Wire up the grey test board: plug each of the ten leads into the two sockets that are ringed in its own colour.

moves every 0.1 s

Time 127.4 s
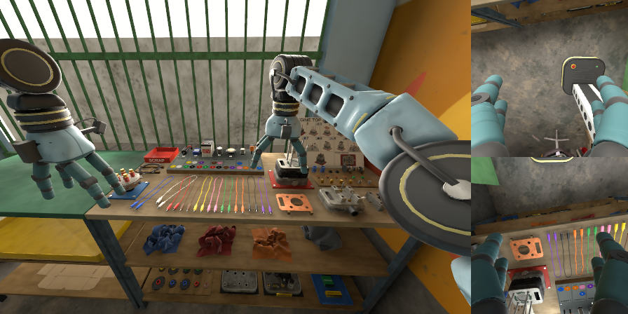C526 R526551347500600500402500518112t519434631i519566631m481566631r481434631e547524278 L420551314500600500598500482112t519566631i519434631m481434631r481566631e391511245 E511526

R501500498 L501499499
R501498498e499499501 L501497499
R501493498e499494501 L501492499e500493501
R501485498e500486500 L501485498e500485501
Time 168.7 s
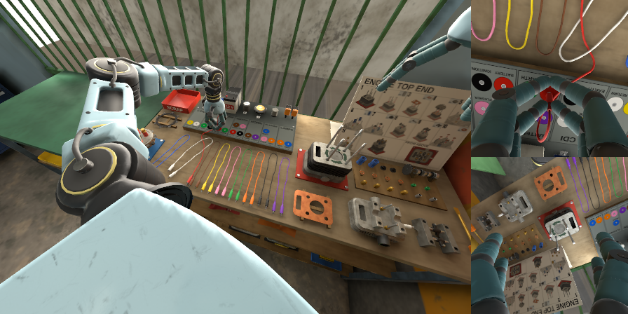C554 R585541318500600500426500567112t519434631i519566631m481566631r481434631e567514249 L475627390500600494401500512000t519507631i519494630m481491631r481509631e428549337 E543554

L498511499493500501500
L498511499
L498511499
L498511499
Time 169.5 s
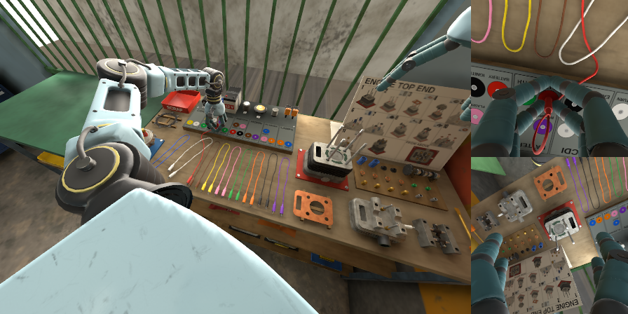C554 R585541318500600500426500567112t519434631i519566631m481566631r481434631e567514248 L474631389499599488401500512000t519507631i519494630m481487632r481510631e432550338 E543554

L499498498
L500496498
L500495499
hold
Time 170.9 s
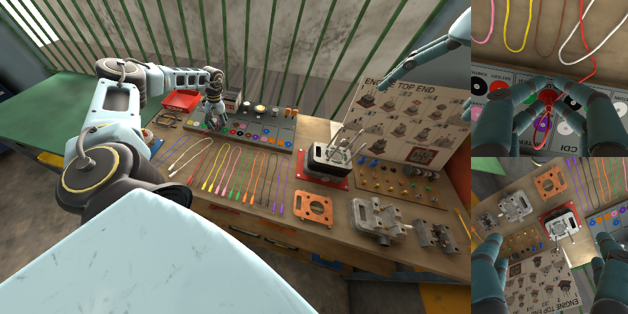C554 R585541318500600500426500567112t519434631i519566631m481566631r481434631e568514248 L475630389499599488401500512008t519512631i519488631m481486632r481513631e431550338 E543554

hold
L500497499
L500494498m500501499
L500488498
L499480497499500500500
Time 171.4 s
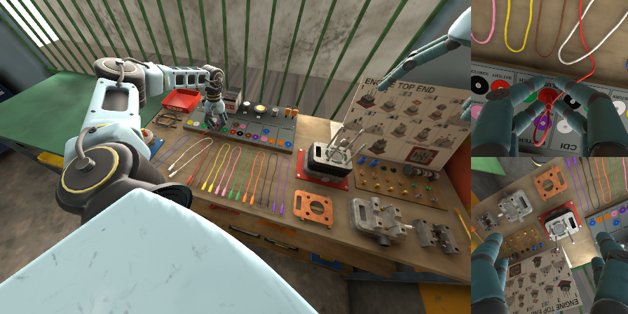C554 R585541318500600500426500567112t519434631i519566631m481566631r481434631e568514248 L475628389499599488401500512010t519514631i519487631m481486631r481514631e431549337 E543554

L497467491497500501500
L494456483493500501500
L488459469487499502500m500500501
L483470457481499502500
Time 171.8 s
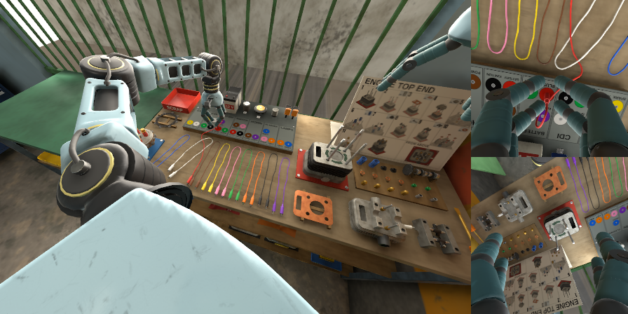C554 R585541318500600500426500567112t519434631i519566631m481566631r481434631e568514248 L473616385498598482401500512010t519514631i519487631m481487631r481514631e427547336 E543554

L479485448477498503500
L478496444475498503500
L477504442474498503500
L477509442474499503500
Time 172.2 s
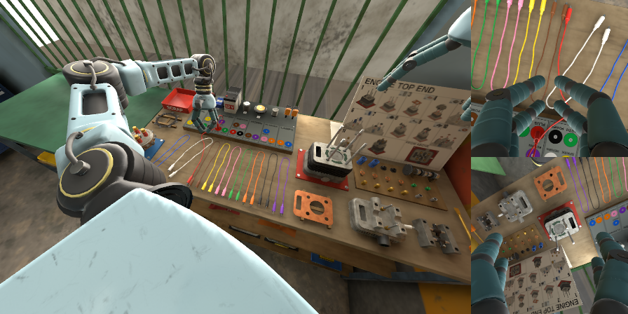C554 R585541318500600500426500567112t519434631i519566631m481566631r481434631e568514248 L466613367496590457400500510010t519514631i519487631m481486631r481514631e420548332 E543554

L477514442474498503500
L477516443474498502500
L477519443474498502500
L478521445475498502500
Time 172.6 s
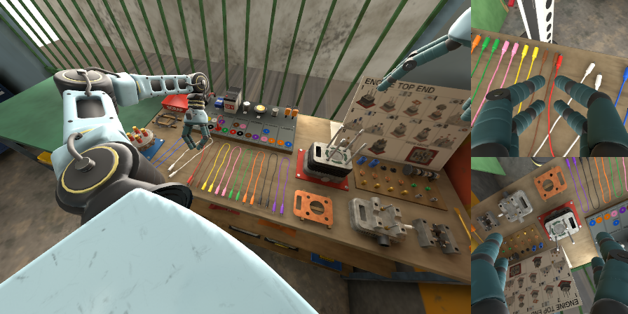C554 R585541318500600500426500567112t519434631i519566631m481566631r481434631e568514248 L458618348495574433400500508010t519514631i519487631m481486631r481514631e415551329 E543554

L481520451478499502500
L484517460482499501500
L490510474489499501500
hold
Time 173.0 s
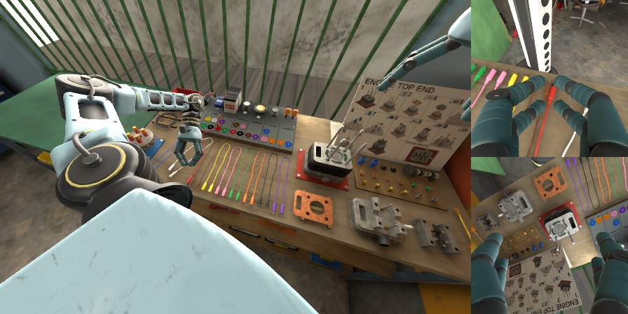C554 R586541318500600500426500567112t519434631i519566631m481566631r481434631e568514248 L453623334495558419400500507010t519514631i519487631m481486631r481514631e414553327 E543554

hold
L499500497499500500500
hold
hold
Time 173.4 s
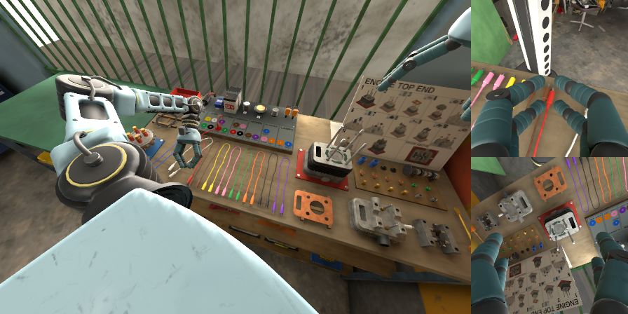C554 R586541318500600500426500567112t519434631i519566631m481566631r481434631e568514248 L452624333495556417400500506010t519514631i519487631m481486631r481514631e414553327 E543554

L500499499
L501503498499498500500t500501500i500499500m500499500
L501510497495494500500
L502517495492491500500
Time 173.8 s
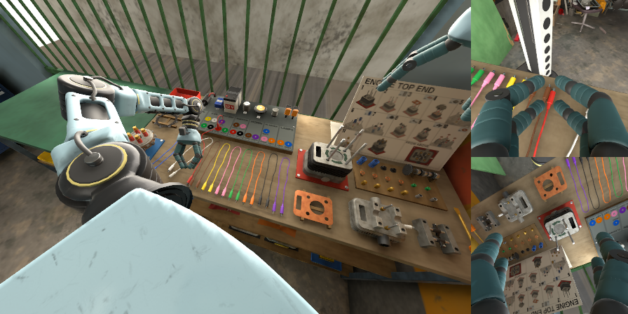C554 R585541318500600500426500567112t519434631i519566631m481566631r481434631e568514248 L452625332497554416400500504012t519514631i519486631m481486632r481514631e414553328 E543554

L502521494490489500500
L501523494487491500500
L499524494483494500500
L498521495482497499500
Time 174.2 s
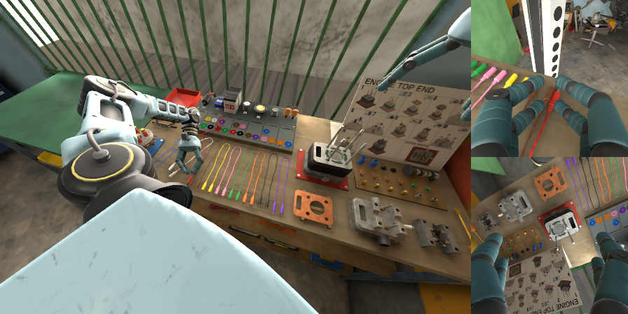C554 R585541318500600500426500567112t519434631i519566631m481566631r481434631e568514248 L453632331505543410400500494012t519514631i519486631m481486632r481514631e422557332 E543554

L498517496484499499500
L499511497490500499500
L500505497495500499500
hold
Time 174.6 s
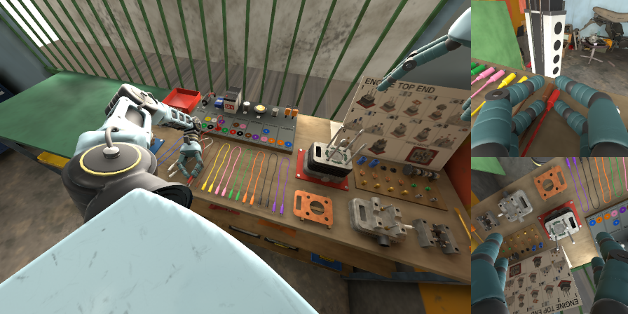C554 R585541318500600500426500567112t519434631i519566631m481566631r481434631e568514248 L452637330507526404400500492012t519514631i519486631m481486631r481514631e430564335 E543554

hold
Lt500495500i500505500m500504500r500494500
hold
Lt500495500i500505500m500504500r500497500
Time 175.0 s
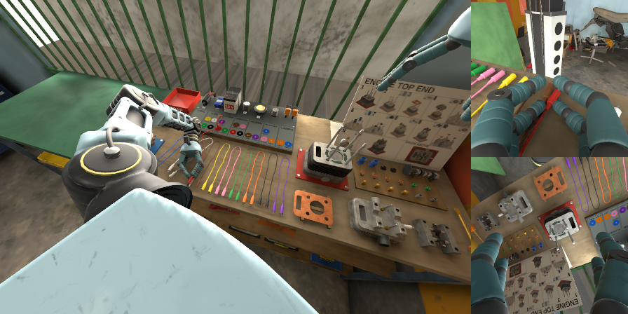C554 R585541318500600500426500567112t519434631i519566631m481566631r481434631e568514248 L453637330508526404400501492006t519511631i519489631m481487631r481512632e430565336 E543554

Lt500495500i500505500m500499500r500500499
Lt500495500i500505500m500499500
Lt500495500i500505500
L499501498t500494500i500506500
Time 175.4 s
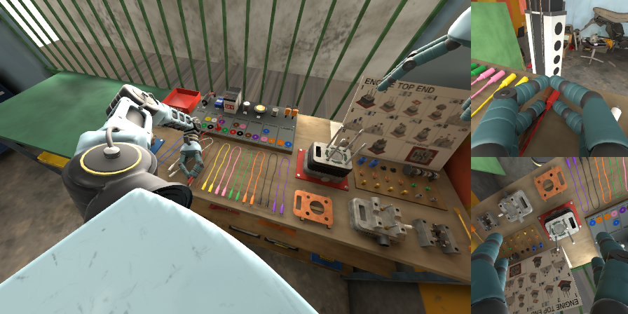C554 R585541318500600500426500567112t519434631i519566631m481566631r481434631e568514248 L453637330508526404400501492000t519506632i519493632m481487631r481512631e430565336 E543554

L499503498t500494499i500507499
Lt500495498i500506497m500504499r500495499
Lt500492496i500512494m500510497r500489497
Lt500489494i500517491m500515495r500485494
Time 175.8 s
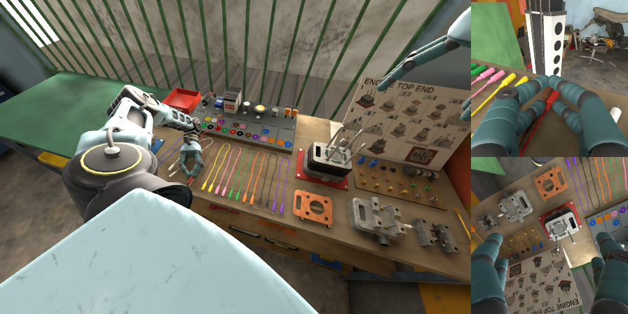C554 R585541318500600500426500567112t519434631i519566631m481566631r481434631e567514249 L452637330508526404400501492000t519505632i519493633m481487631r481511631e431565336 E543554

Lm500515494
L499503498r500486494
hold
Lr500490496
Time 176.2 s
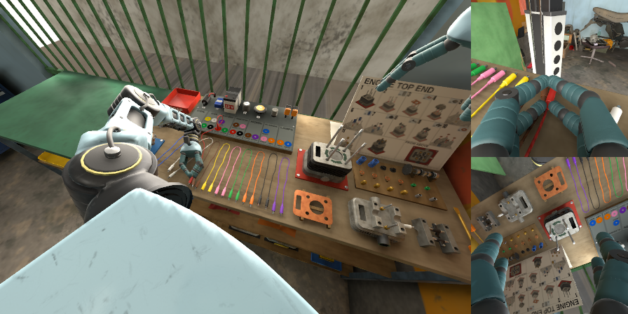C554 R585542318500600500426500567112t519434631i519566631m481566631r481434631e567514249 L452637330508526404400501492000t519504632i519493632m481489631r481506630e431565336 E543554

L499501498t500492496i500514493m500512496r500492497
L499499498t500499498i500506496m500506498r500498499
L499497498t500506499i500496498m500501500r500505501
L499494498t500508499i500494499m500499500r500506501
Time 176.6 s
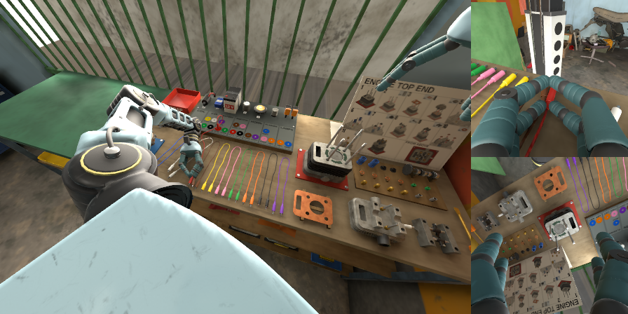C554 R585541318500600500426500567112t519434631i519566631m481566631r481434631e567514249 L453637330508526404400501492000t519507631i519493631m481488631r481508630e430565336 E543554

L500493498500505501500t500506500i500494500m500499500r500506501
L503494499500513501500m500499500
L505499500500515501500m500499500r500501500
L504504500
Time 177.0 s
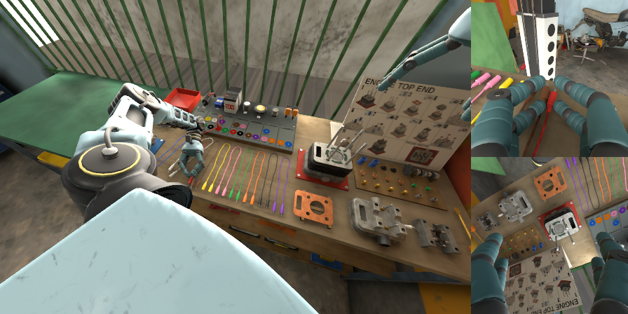C554 R586541318500600500426500567112t519434631i519566631m481566631r481434631e568514248 L453635330497526403400500503009t519512631i519487631m481487631r481513631e433564337 E543554

L502505499
L500504498
hold
Lt500499500i500502500m500500501
